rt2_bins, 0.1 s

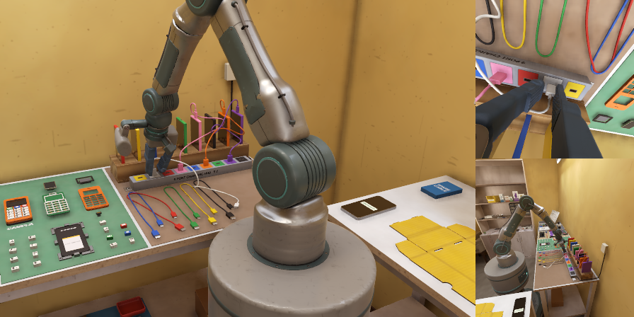R 508 315 49, 27 16 -95, -35 93 6, 20. Base. Camera -764 212 622, 91 -11 -39, -11 -99 3

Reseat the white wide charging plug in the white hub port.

0 128 128 128 128 128 128 173 128 128 128
